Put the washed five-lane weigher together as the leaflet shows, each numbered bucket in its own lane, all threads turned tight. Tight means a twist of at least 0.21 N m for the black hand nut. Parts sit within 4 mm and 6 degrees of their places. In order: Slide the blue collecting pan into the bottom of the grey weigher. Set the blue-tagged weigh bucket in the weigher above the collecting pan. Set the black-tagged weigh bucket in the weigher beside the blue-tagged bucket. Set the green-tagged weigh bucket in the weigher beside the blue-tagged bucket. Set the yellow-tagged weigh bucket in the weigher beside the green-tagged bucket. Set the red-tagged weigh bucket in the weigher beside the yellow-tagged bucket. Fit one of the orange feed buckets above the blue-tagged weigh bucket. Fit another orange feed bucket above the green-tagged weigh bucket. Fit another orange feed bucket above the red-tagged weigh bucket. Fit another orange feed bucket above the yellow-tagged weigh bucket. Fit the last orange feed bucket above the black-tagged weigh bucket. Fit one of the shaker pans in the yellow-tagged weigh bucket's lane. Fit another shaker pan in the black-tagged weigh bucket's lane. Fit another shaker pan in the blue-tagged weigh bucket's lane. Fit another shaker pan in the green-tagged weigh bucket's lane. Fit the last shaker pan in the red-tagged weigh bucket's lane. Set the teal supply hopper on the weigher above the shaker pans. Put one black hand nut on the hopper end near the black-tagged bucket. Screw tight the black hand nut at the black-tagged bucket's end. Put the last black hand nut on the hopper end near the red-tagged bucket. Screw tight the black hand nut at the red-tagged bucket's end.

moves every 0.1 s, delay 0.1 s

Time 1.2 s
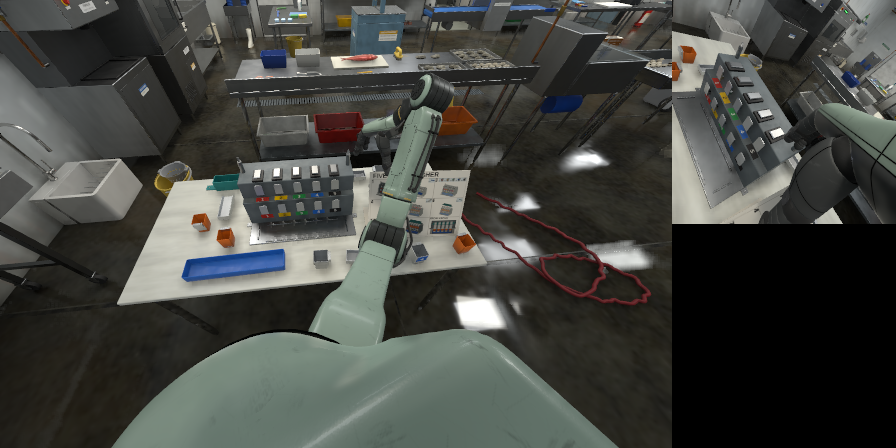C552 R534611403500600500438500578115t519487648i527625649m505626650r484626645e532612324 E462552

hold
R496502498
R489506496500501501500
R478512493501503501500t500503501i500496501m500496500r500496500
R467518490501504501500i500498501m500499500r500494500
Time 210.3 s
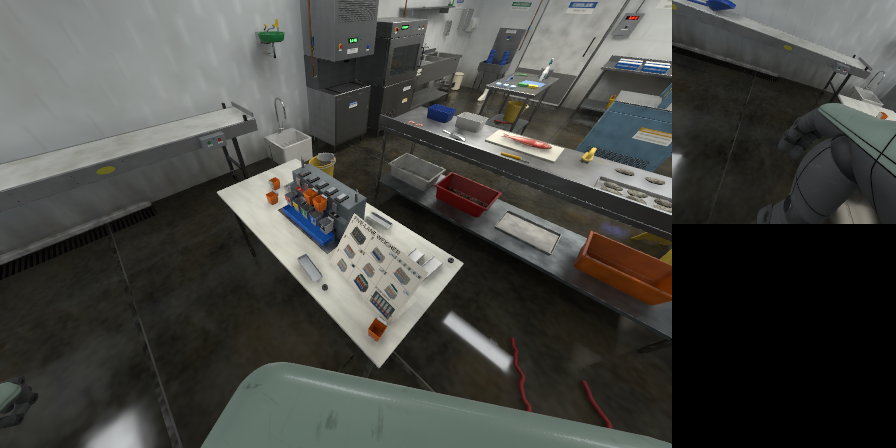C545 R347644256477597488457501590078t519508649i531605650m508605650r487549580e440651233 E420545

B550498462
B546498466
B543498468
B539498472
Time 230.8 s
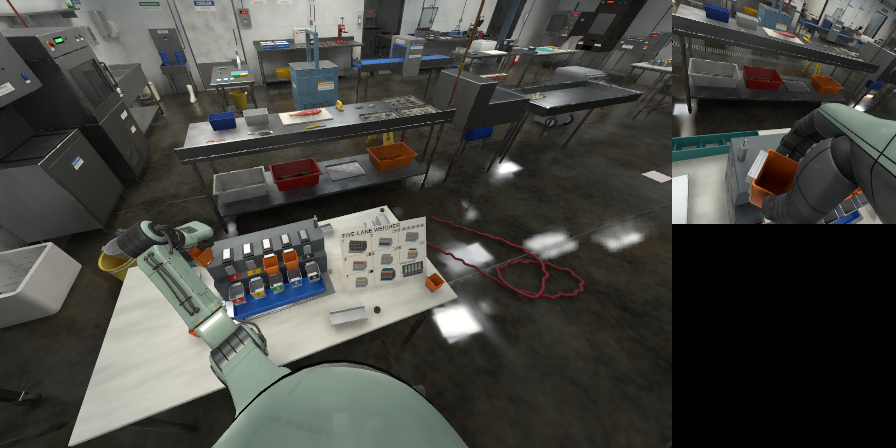C545 R387651371476597509534500594050t519521649i531590650m509589650r486551568e452640288 E503545

hold
R503503495501504500500
R508505488501510499500
R512511479502515498500
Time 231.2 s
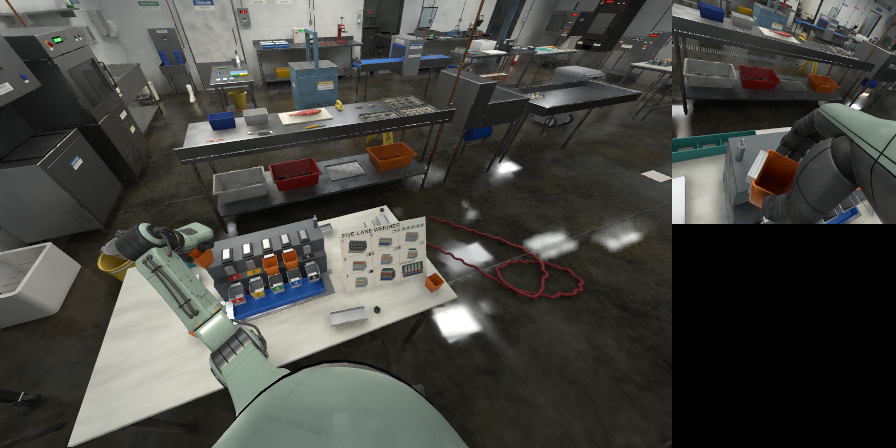C545 R388652369477597511538499592050t519521649i531590650m509589650r486551568e452640286 E503545

R515517474502520498500
R517526476501523498500
R517531483501525499500
R515536495500526500500
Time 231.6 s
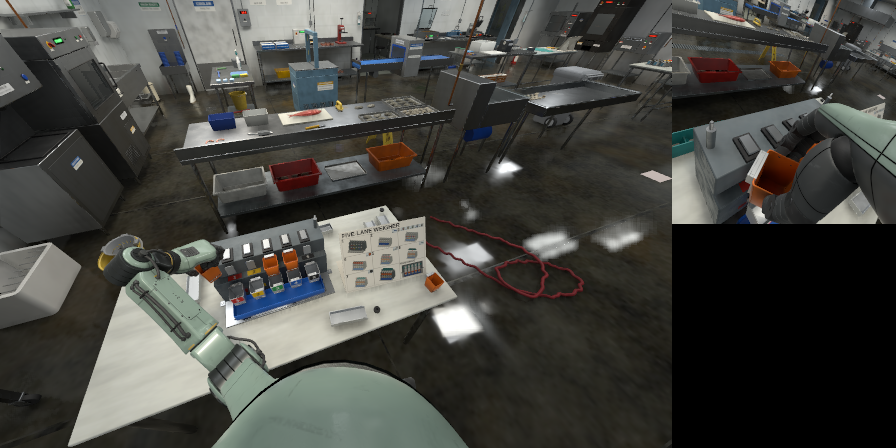C545 R395661361483597520564496576050t519521649i531590650m509589650r486551568e452645280 E503545

R513537507498526501500
R511534517498524502500
R508529521498521502500
R505521517499516502500
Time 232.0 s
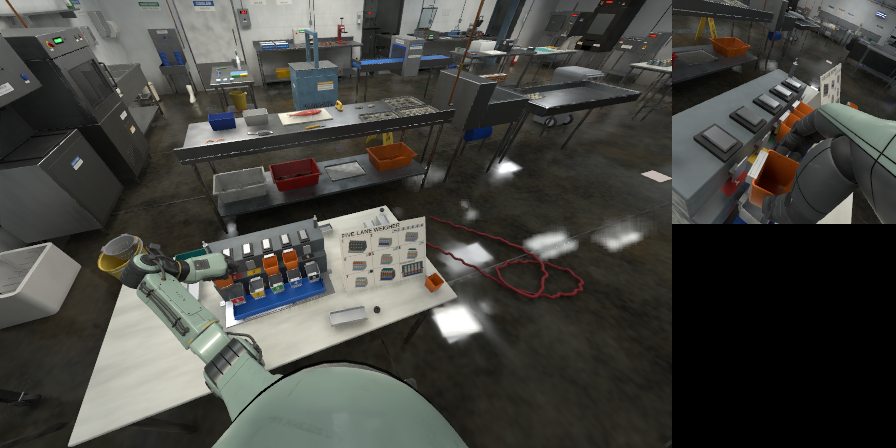C545 R401677364489597524588498547050t519521649i531590650m509589650r486551568e450642282 E503545

R504512511500511501500
R502505504
hold
hold
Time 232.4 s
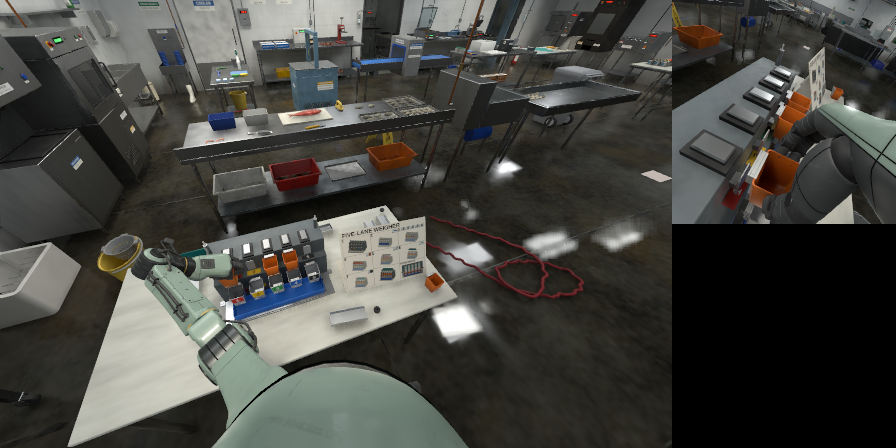C545 R402682369491597524594500534050t519521649i531590650m509589650r486551568e447636288 E503545

hold
R500500501
R499501502
R499501504
R499502505
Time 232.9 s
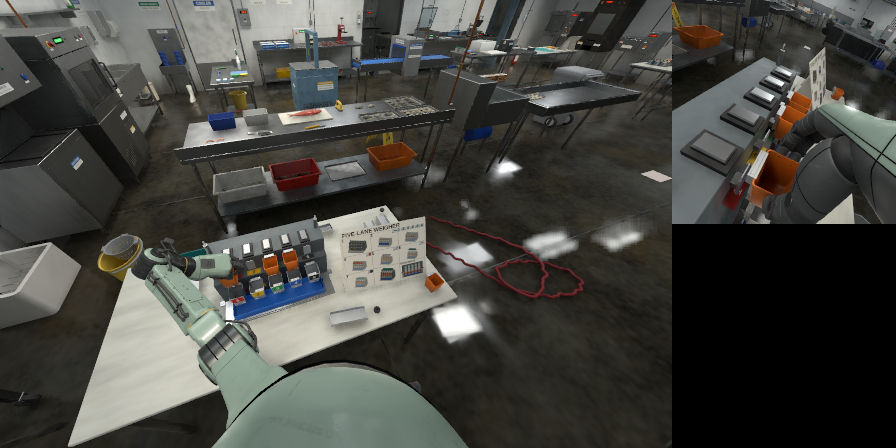C545 R402682369491597524594500535050t519521649i531590650m509589650r486551568e447636288 E503545

R499502505
R498502505500500501500
R498502504
R499503502
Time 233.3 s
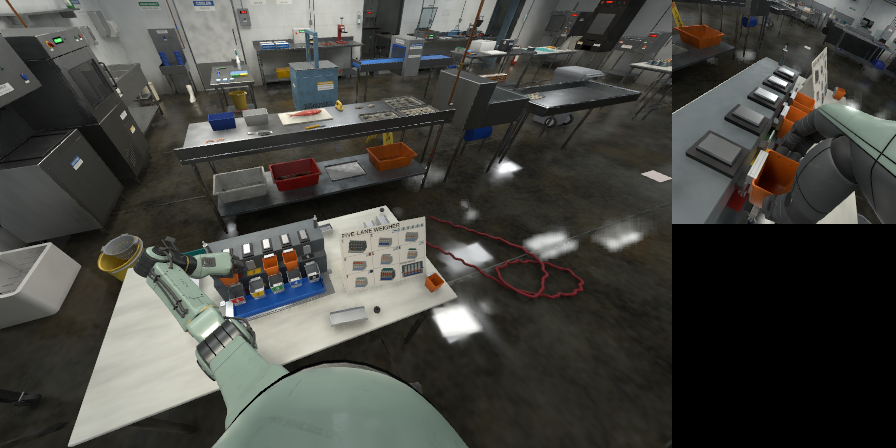C545 R401683371491597524594500535050t519521649i531590650m509589650r486551568e446634289 E503545

R500504501
R500505501
R499505500t500516497i500492499m499493498r500501500
R500505500
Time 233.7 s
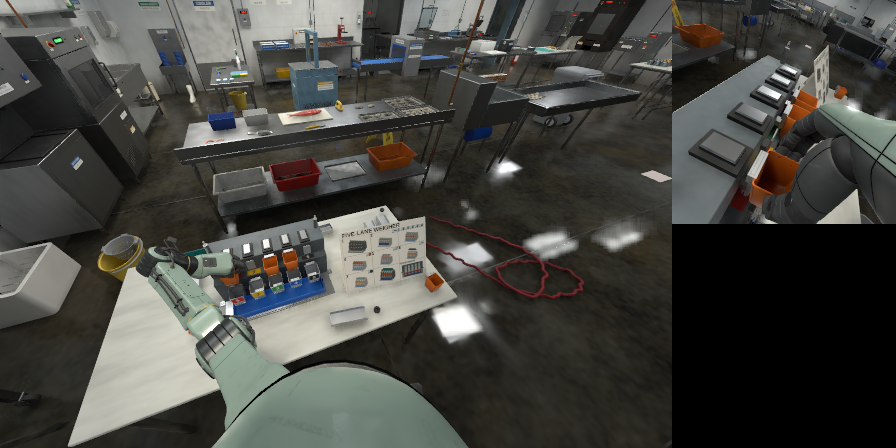C545 R401685372491597524594500535050t519521649i531590650m509589650r486551568e446634290 E503545

R500505500
R500506500
R500506500
R500505500
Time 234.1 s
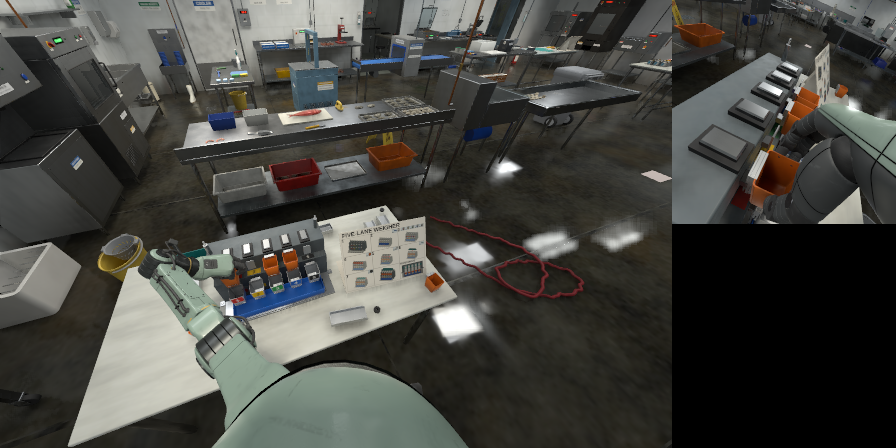C545 R401687372491597524594500535050t518521648i531590650m508589650r486552567e446634290 E503545

R500504500
Rt502516498
hold
hold
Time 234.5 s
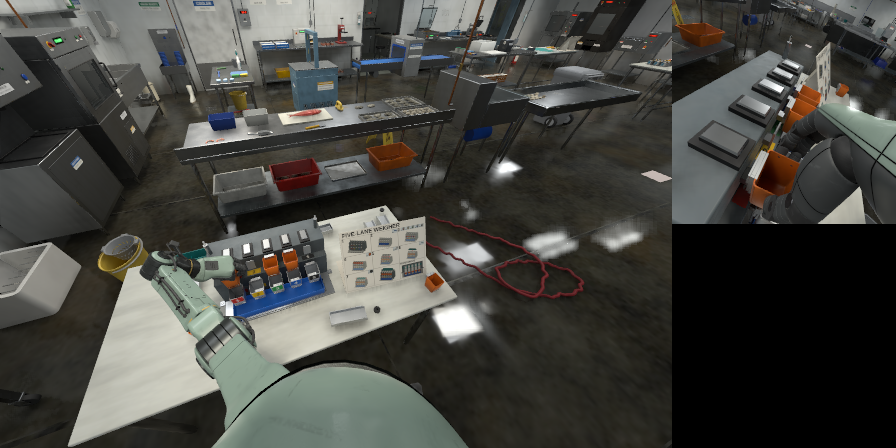C545 R400689372491597524594500535050t518521648i531590650m508589650r486552567e446634290 E503545

Rt501508499i500496499m500496499
Rt499500500i500500501m500500501
Rt500499500i500501500m500501500
Ri500501500
Rt500499500m500501500
Ri500501500m500501500
Rt500497500i500504500m500504500
Rt500497500
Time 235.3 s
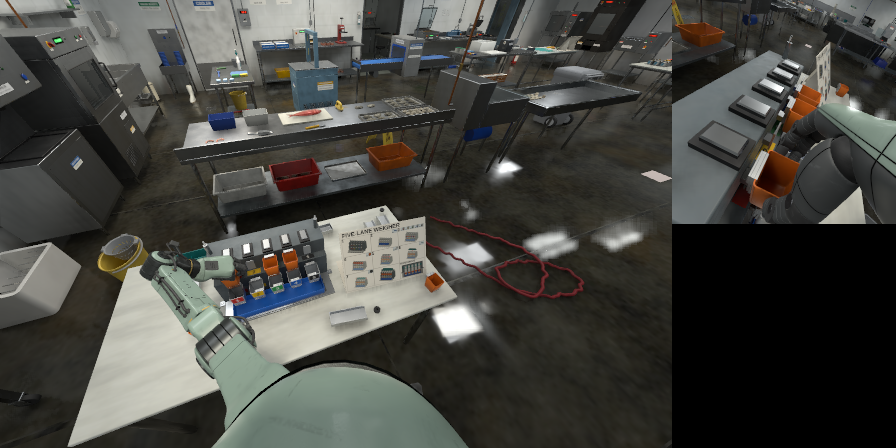C545 R400689372491597524594500535054t518518649i531591650m508591650r486552567e446634290 E503545

Rr500500501
Rt501500500r500498505
Rt501501500r501497508
Rr501497508
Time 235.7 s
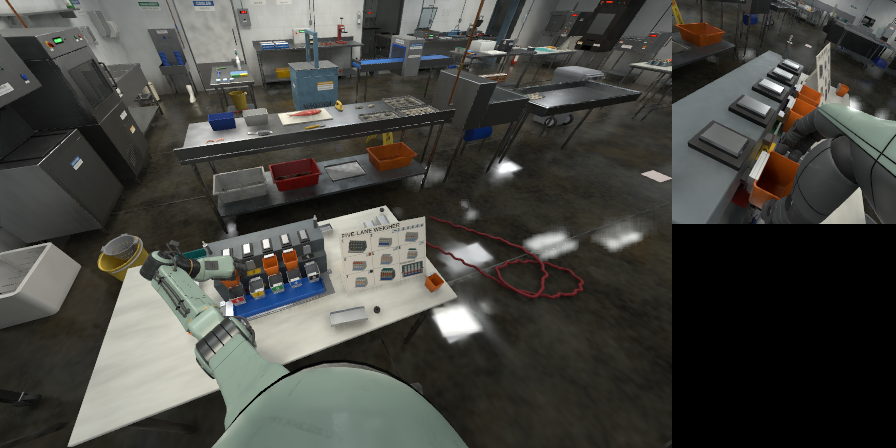C545 R400689372491597524594500535060t518515649i531595650m508595650r486551569e446634290 E503545

Rt501501500r500499506
Rr500500504
Rr500500503
R500496500
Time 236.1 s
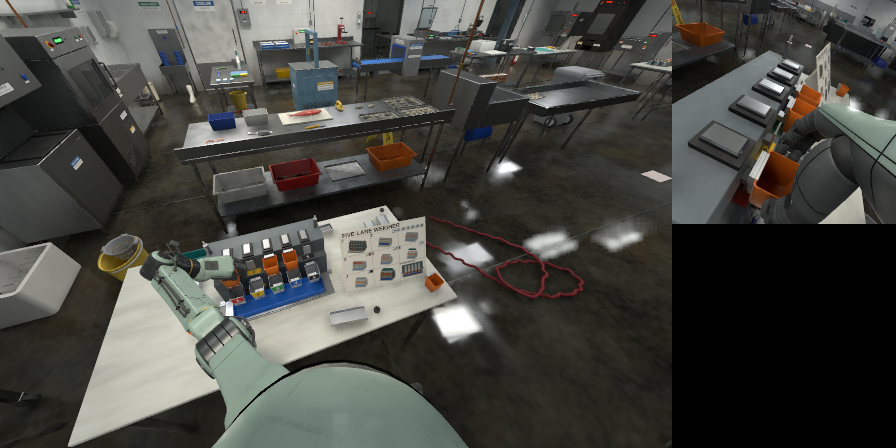C545 R400689372491597524594500535060t519516649i531595650m508595650r486548578e446634290 E503545

R500489500
R499482499500498500500m500501500
R497476497500494499500
R490474491500487498500t500497500i499504500m500504500
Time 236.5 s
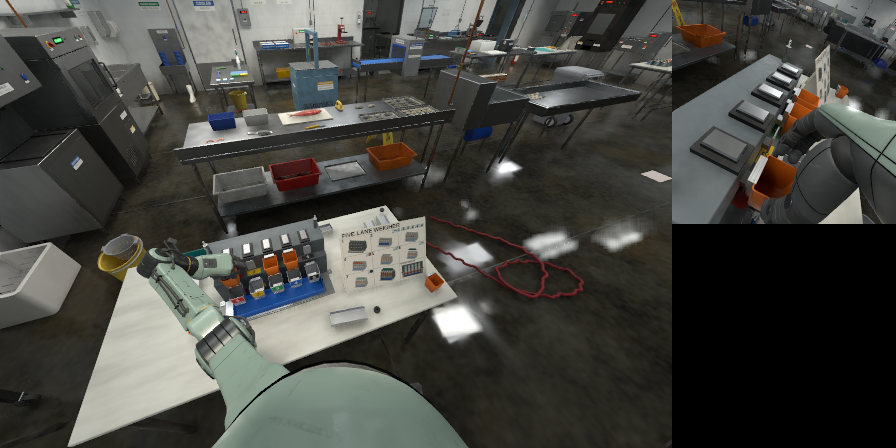C545 R400684372490597524593500536060t519517649i531595650m508595650r487548580e446634290 E503545

R481477485499478498500t500494500i499507500m500507500
R476483480499472497500t500491500i500509500m500508500
R474488480500470496500m500506500
R476493482500469496500
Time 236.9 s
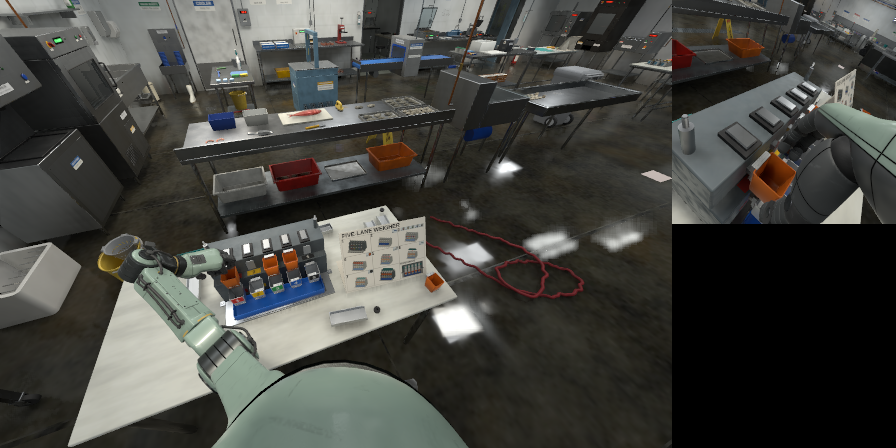C545 R393675366487597520578498562071t519511649i530601650m508602650r487548580e448639284 E503545

R479496484500468497500
R482498486500469498500
R484500489501469498500
R485501491501469498500
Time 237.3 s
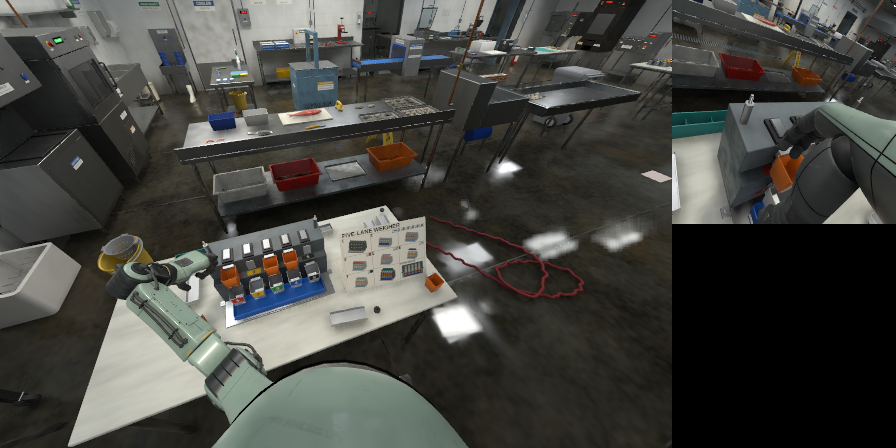C545 R383672358485598513541495591078t519508649i531605650m508605650r487548580e452646277 E503545

R486503492500469498500
R486503493500468498500
R487504494501469498500
R488505495501469499500
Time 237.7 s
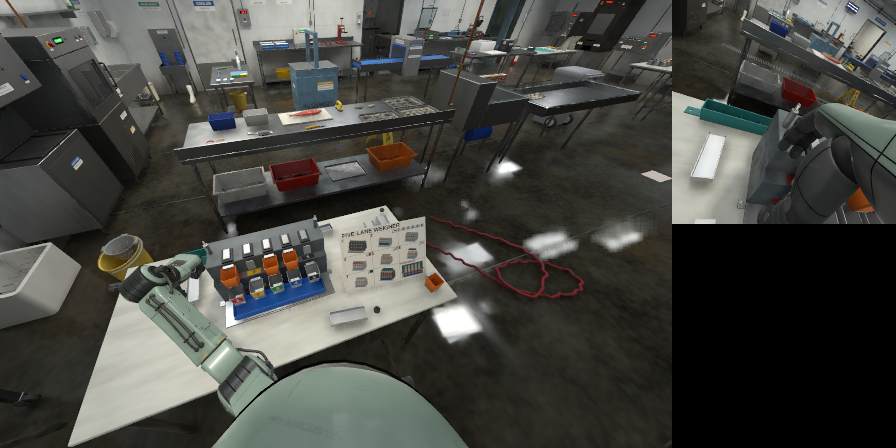C545 R377673354485599506493493600078t519507649i531605650m508605650r487548580e458650275 E503545

R489506494501468499500
R489506495501468499500
R488506496501469499500
R488506497502469499500
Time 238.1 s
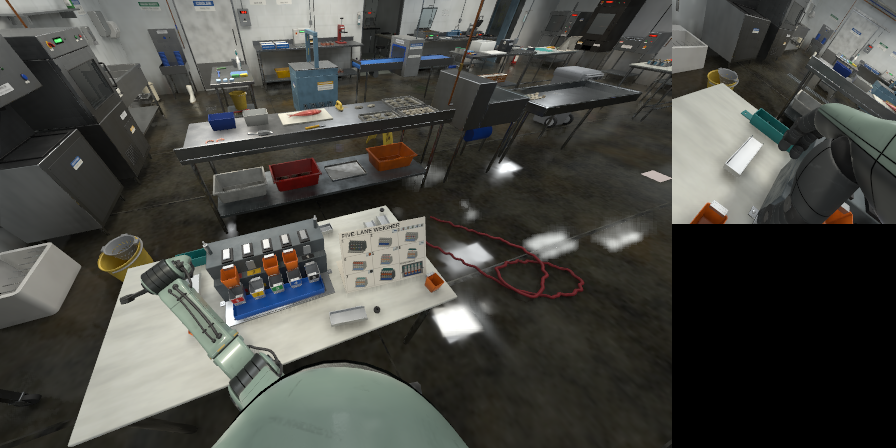C545 R371676351487599501447492585078t519507649i531605650m508605650r487548580e462651277 E503545

R488507497502468499500
R488508496502468500500
R489508496501469500500
R489509497501470500500
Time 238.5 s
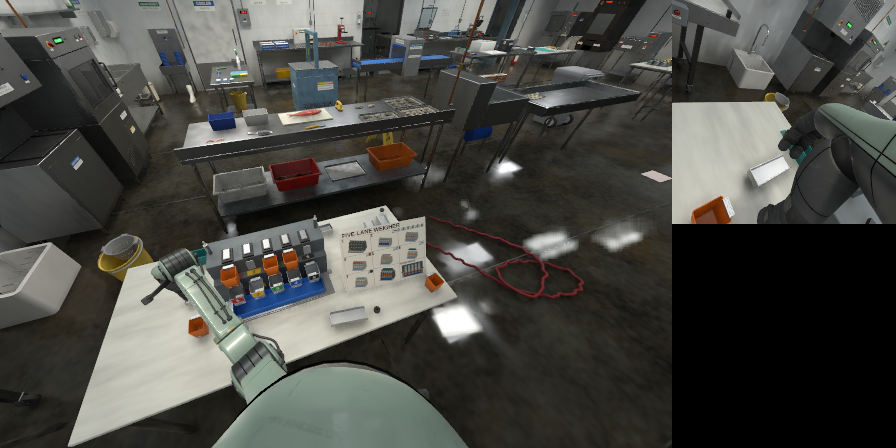C545 R366679349490599499414491550078t519507649i531605650m508605650r487548580e461648283 E503545

R491510498502473500500
R494508498501481501500
R498503499500491501500
hold
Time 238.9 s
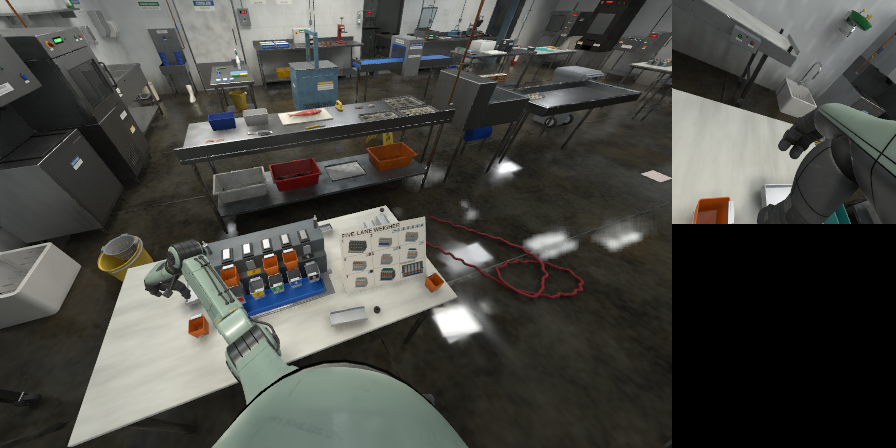C545 R362683348491600498401491512078t519507649i531605650m508605650r487548580e458643290 E503545

hold
hold
hold
hold
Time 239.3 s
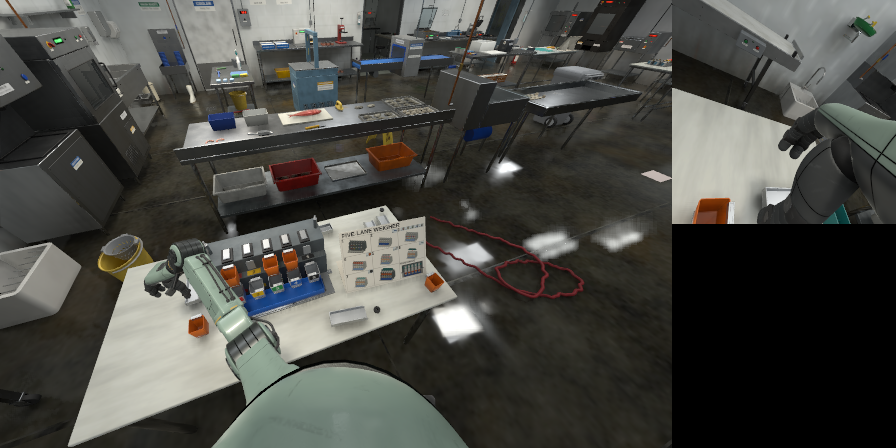C545 R362682348490600498401491510078t519507649i531605650m508605650r487548580e458642291 E503545

R500501499
R500501499
hold
hold
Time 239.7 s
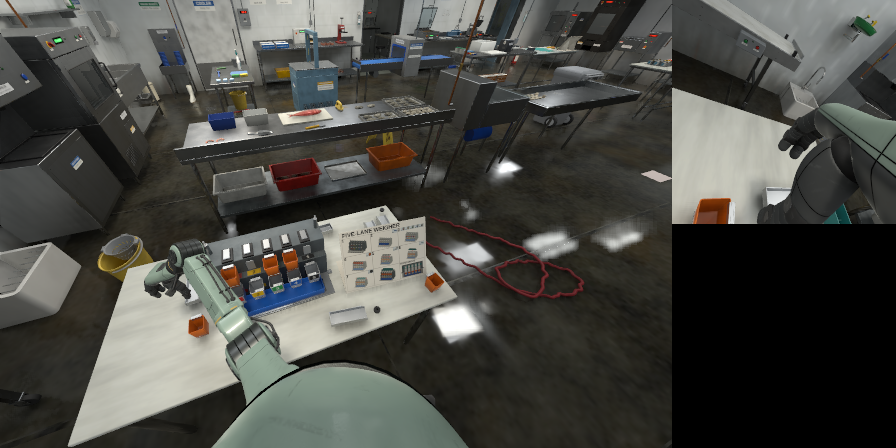C545 R362683348490600498401491511078t519507649i531605650m508605650r487548580e458642291 E503545

R500502500
R500507500e499506501
R500514500e499514501
R500521500e500519501
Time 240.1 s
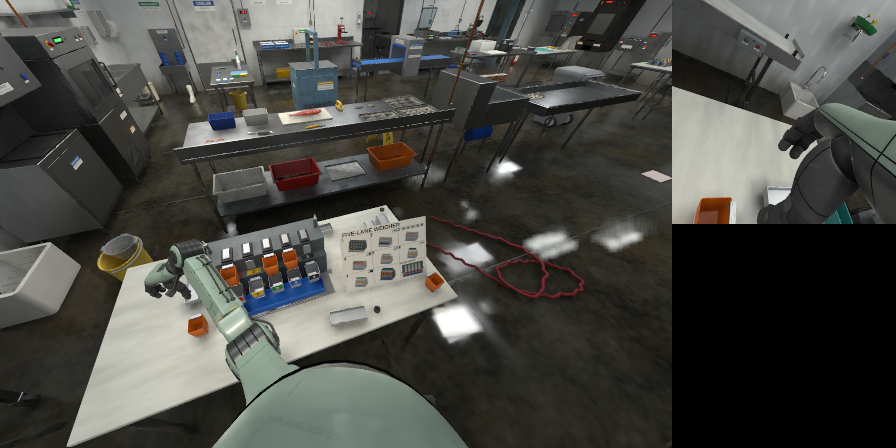C545 R362683348491600498401491511078t519507649i531605650m508605650r487548580e458641291 E503545

R500524500e500520500
R500522500e500520500
R500520500500500500500e500520500
R500519500e500520501
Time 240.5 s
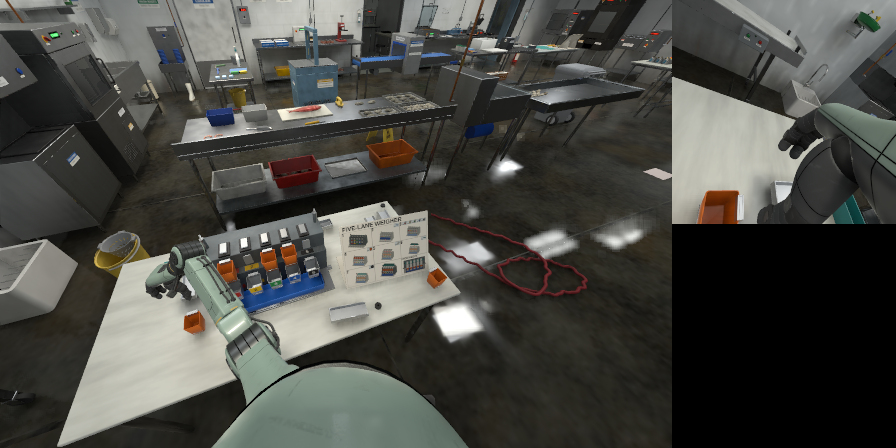C545 R362685348491600498401491511078t519507649i531605650m508605650r487548580e458641290 E503545

R501520500e500520500
R500519500e500519500
R500519500e500519500
R500518500e500519500
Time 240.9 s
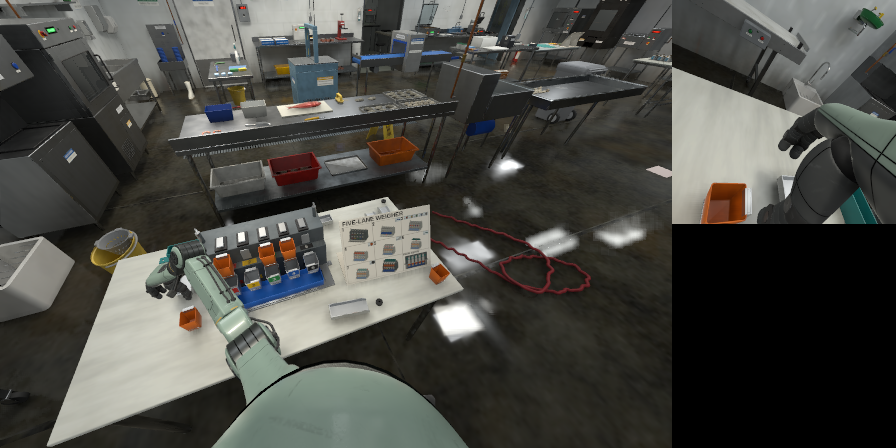C545 R362685348491600498401491511078t519507649i531605650m508605650r487548580e458641290 E503545

R500518500e500519500
R500514500e499519501
R500507500e499514501
hold
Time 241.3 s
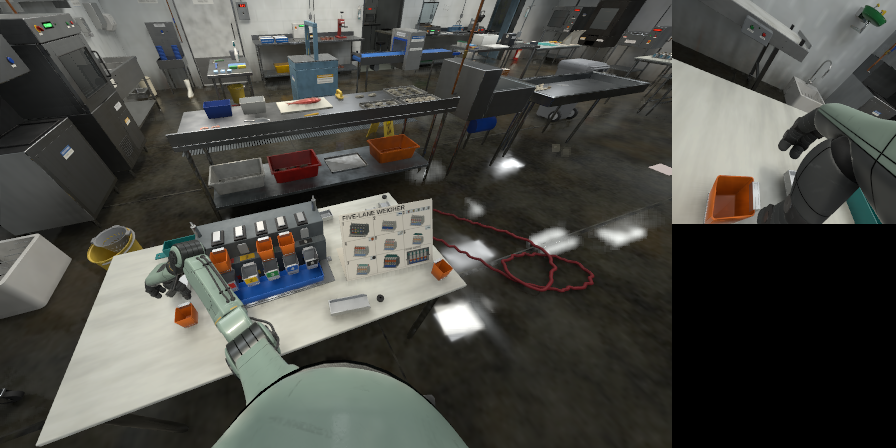C545 R362683348491600498401491511078t519507649i531605650m508605650r487548580e458641291 E503545

hold
hold
R501501500
hold
R502503497500494500500
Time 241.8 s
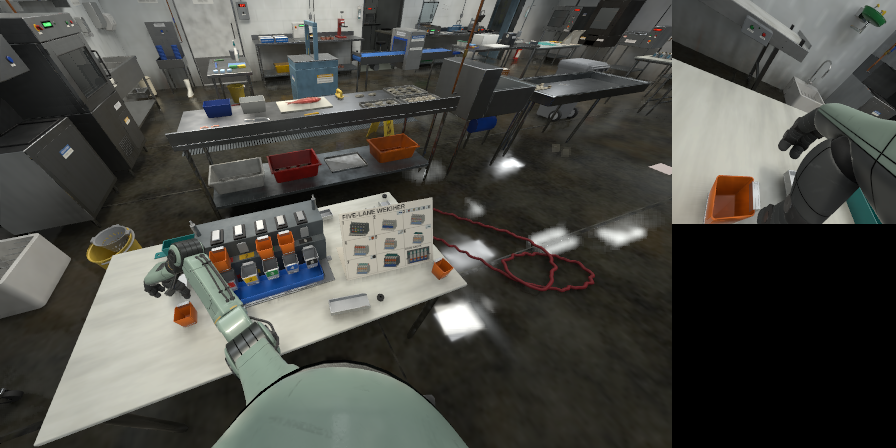C545 R362683348491600498401491511078t519507649i531605650m508605650r487548580e458642291 E503545

R504506491501487500500
R505509488502480501500
R506511486502474501500
R506511487501475501500
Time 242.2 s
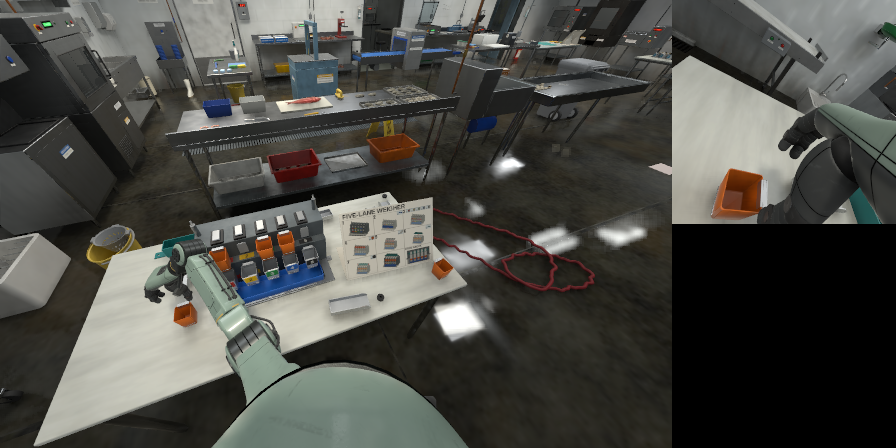C545 R364686344491600498401490487078t519507649i531605650m508605650r487548580e457640293 E503545

R505510488500480501500
R503507492500487501500
R501502497500495500500
R501500500
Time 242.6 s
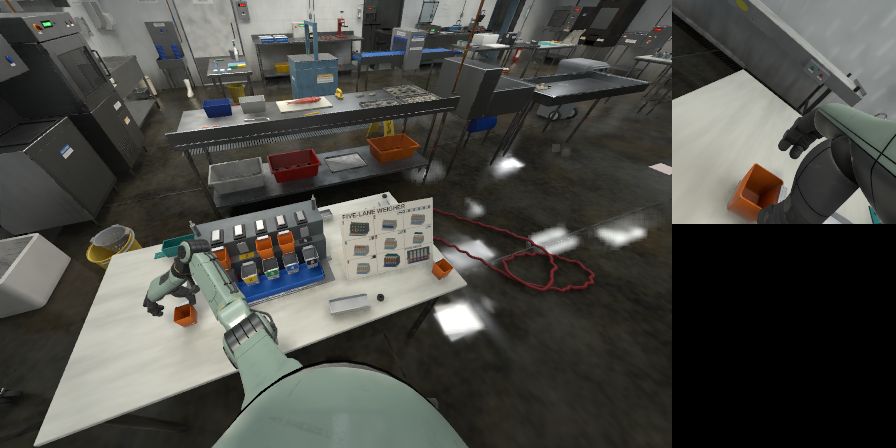C545 R365689339490599497408489462078t519507649i531605650m508605650r487548580e456638295 E503545

hold
Rt500502500m500499500
R500504500t500503500i500497500m500497500
R501510500t500505500i500499500m500498500
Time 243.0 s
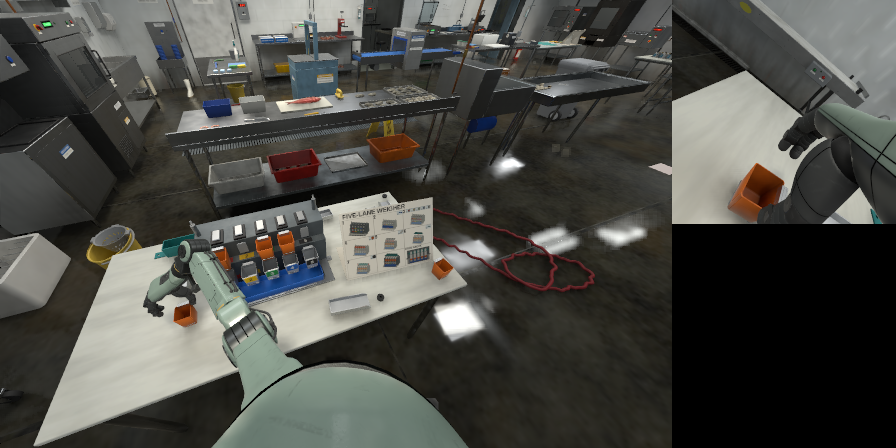C545 R365690340490599496408490462077t519508649i531605650m508604650r487548580e456638295 E503545

R501515500499500500500t500501500i500501500
R501517500t500503500i500498500m500497500
R500517500t500503500i500496500m500496500
R500515500
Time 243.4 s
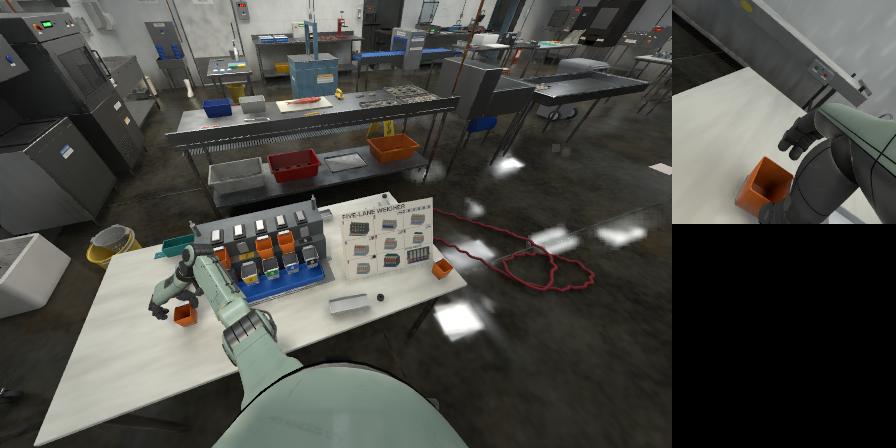C545 R366696339490599495408489462071t519512649i531603650m508601650r487548580e456637296 E503545

R500512499t500501500i499500500m500499500
R500510500t500506500i500498500m500497500r500500499
R500507500t500501500m500499500r500500501
Rt500503500m500498500r500500499
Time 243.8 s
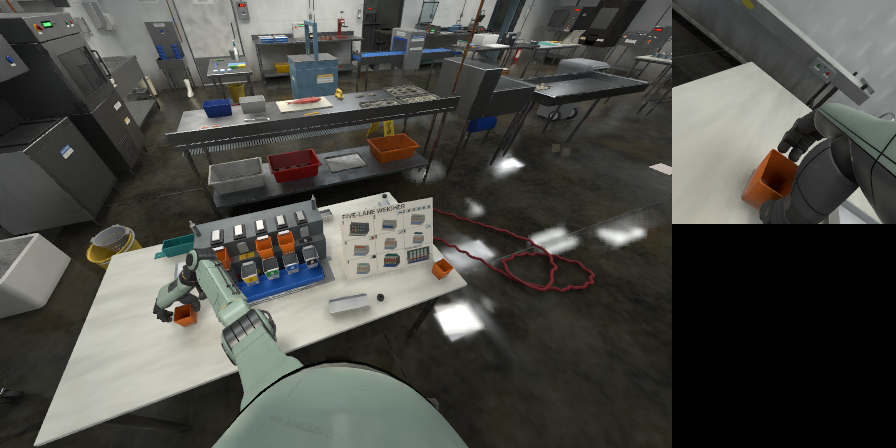C545 R366702339490599495408489462063t519517649i531599650m508597650r487548579e456637296 E503545

Rt500497500m500501500r500500501
Rt500501500i500498500m500497500
Rt500505500i500495500m500494500
Rt500509500i500491500m500490500
Rt500511500i500489500m500489500
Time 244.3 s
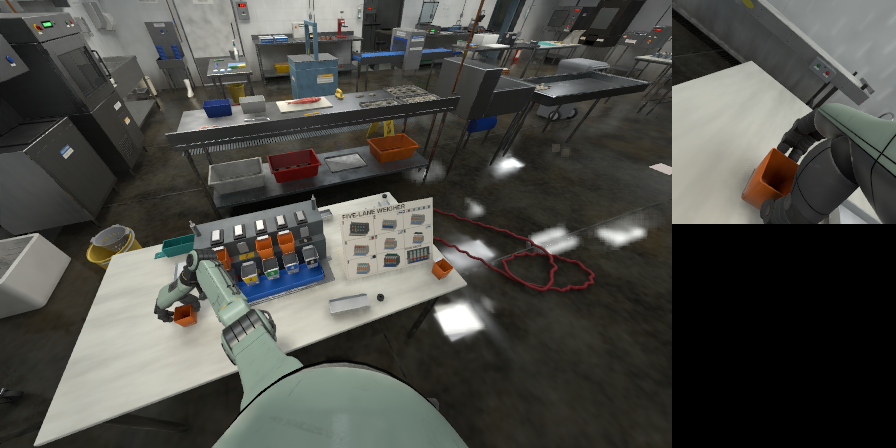C545 R366702339490599495408489462060t519517649i531597650m508595650r487548580e456637296 E503545

Rt500499500i500497500m500499500
Rt500505499m500498498r500500498
Rt501512498i499498499m500496498r500500496
Rt501517498i499495499m500493498
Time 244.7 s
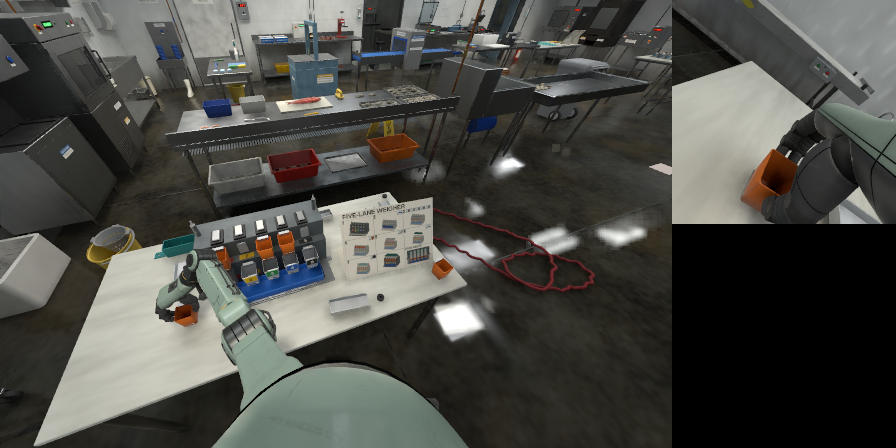C545 R366702339490599495408489462052t519520649i531591650m508591650r487548579e456637296 E503545

Rt501514498i499494499r500500496
Rt501515498i499492499m500491498r500500497
Rm500490498r500500497
Rr500500497
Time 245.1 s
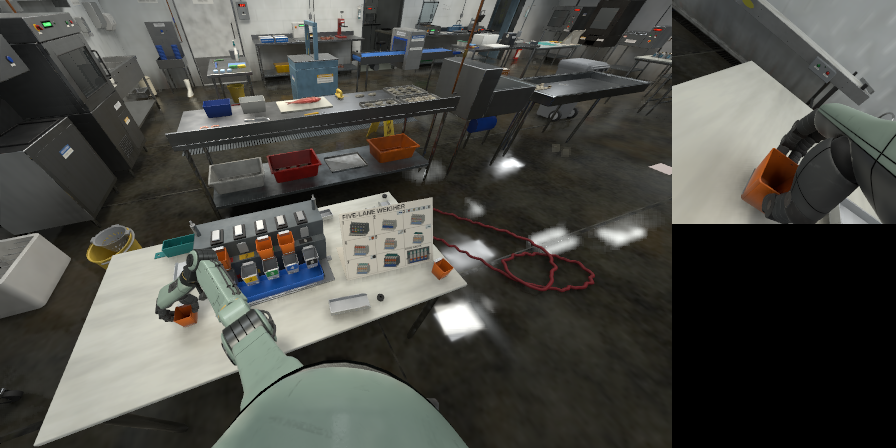C545 R366702339490599495408489462050t520522649i530591650m508591650r487548574e456637296 E503545

Rm500491498r500501497
hold
Rt500516497r500501497
R501499500
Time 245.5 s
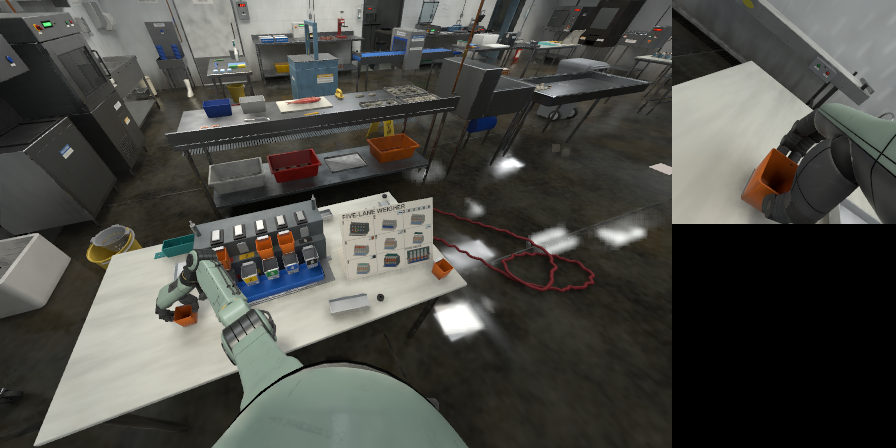C545 R366702339490599495408489462050t520521649i530591650m508590650r487549571e456637296 E503545

hold
R500499500i500493499r500501498
hold
hold
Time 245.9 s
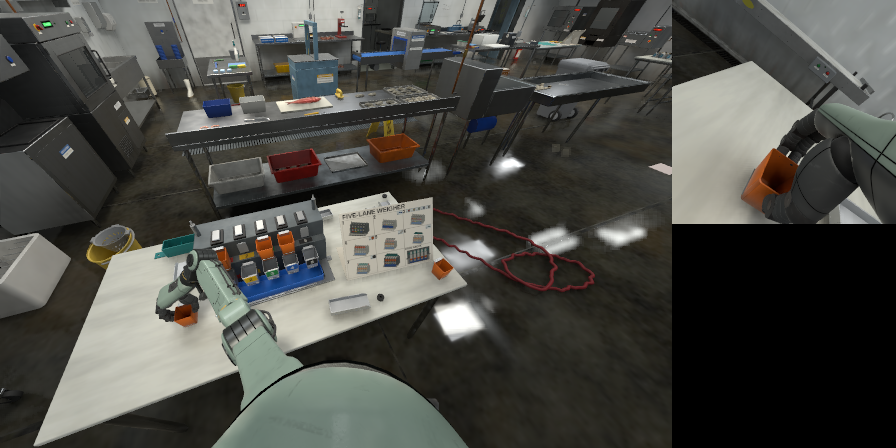C545 R366702339490599495408489462050t520521649i531590650m508590650r487550568e456637296 E503545

R500492500r500501499
R501482500
R504470502501500502500
R508460504502500504500
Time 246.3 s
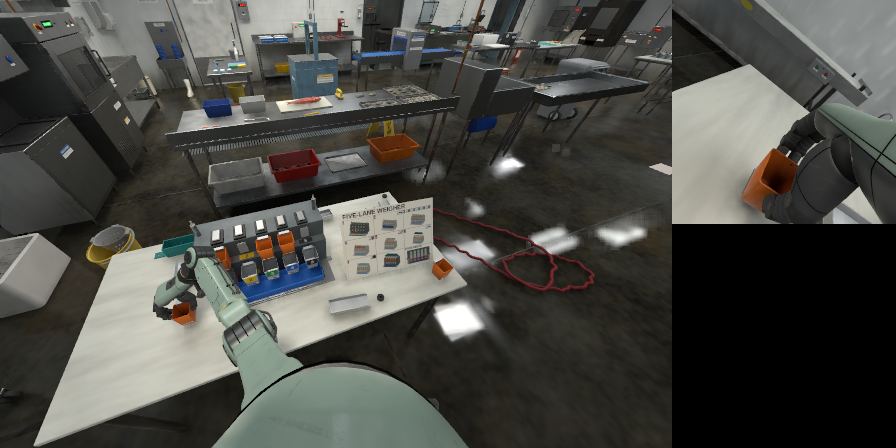C545 R366696339490599496408489462050t520521649i531590650m508590650r487551567e456638296 E503545

R513455508503501509500
R516454512505501513500
R514453517506500515500
R508449520506500516500
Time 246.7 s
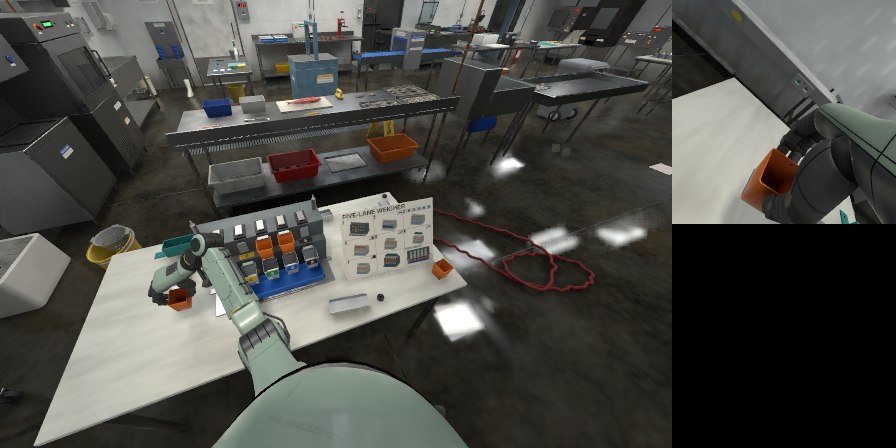C545 R371676344475597503410477462050t520521649i531590650m508590650r487551567e463644294 E503545

R502447522505501514500
R498447522504501511500
R495446522503501509500
R495446521503501506500
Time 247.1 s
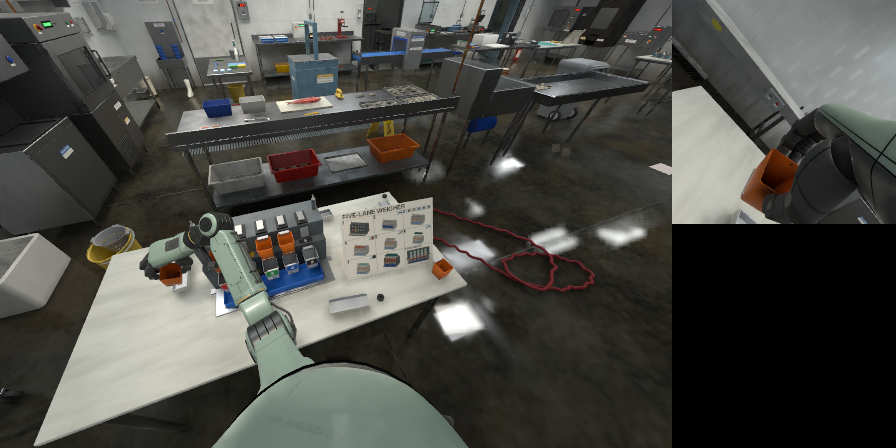C545 R371653354456589510416463461050t520521649i531590650m508590650r487551567e467642298 E503545

R499446521
R504446521500501500500
R513450521498501497500
R521456520497500493500
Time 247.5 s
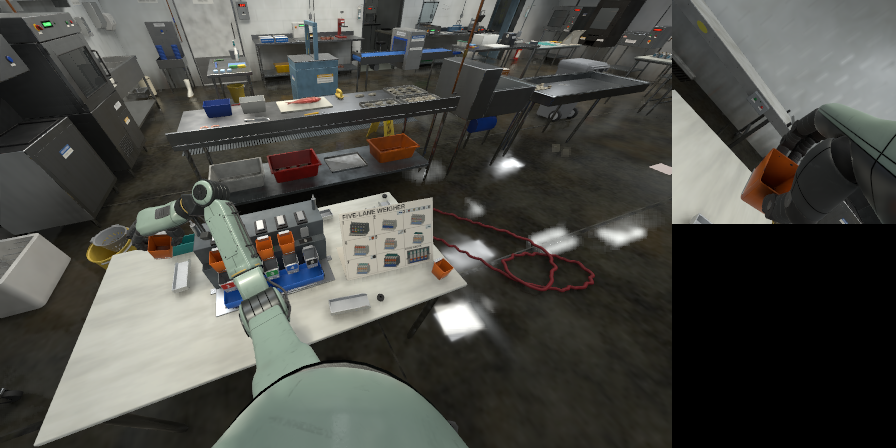C545 R371629363454588512416461461050t520521649i531590650m508590650r487551567e463632308 E503545

R532467519496500490500
R541480516495501489500
R548495514495501488500
R551508512495500487500
